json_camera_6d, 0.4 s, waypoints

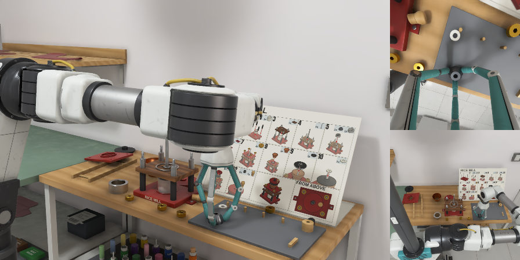R 51 224 1053, -2 97 22, 70 17 -69, 32, tips 0 -21 199, 21 13 199, -18 11 199. Base. Camera 471, 2 -97 -22
{"arm": {"position": [0.051, 0.224, 1.053], "rotation": [0.715, -0.140, 0.685, 0.699, 0.175, -0.693], "gripper": 0.032, "thumb": [0.000, -0.021, 0.199], "index": [0.021, 0.013, 0.199], "middle": [-0.018, 0.011, 0.199]}, "base": [0.000, 0.000, 0.000]}

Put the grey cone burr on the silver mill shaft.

{"arm": {"position": [0.030, 0.156, 1.070], "rotation": [0.715, -0.140, 0.685, 0.699, 0.175, -0.693], "gripper": 0.017, "thumb": [0.000, -0.008, 0.195], "index": [0.005, 0.003, 0.194], "middle": [-0.001, 0.000, 0.193]}, "base": [0.000, 0.000, 0.000]}
